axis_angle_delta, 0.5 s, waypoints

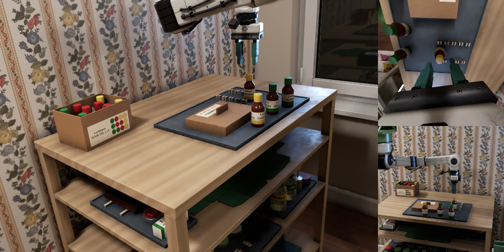R 698 -350 155, 1 0 -100, 96 27 1, 42. Base. Camera 50 644 412, 64 -67 -38, -74 -66 -8

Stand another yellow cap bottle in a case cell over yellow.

position: -0.3 -0.8 -3.0; rotation: -0.42 -0.11 -0.90 0.5
base: 0.0 0.0 0.0
